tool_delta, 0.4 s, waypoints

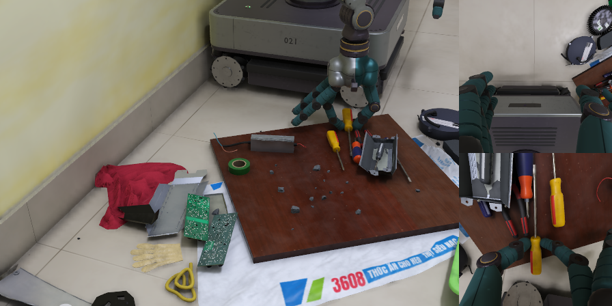R 349 914 1659, 1 100 0, -99 1 13, 22, tips 0 -26 232, 37 164 206, 0 24 235, -37 164 207. L 684 625 1958, 0 100 0, -39 0 -92, 202, tips 0 120 232, 37 -117 234, 0 -117 234, -37 -117 234. Camera 963, -1 52 85, 100 3 0

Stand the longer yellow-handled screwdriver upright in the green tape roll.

R500502502499500500483t500506497i500491508m500490496r500491508 L500500500500500500500
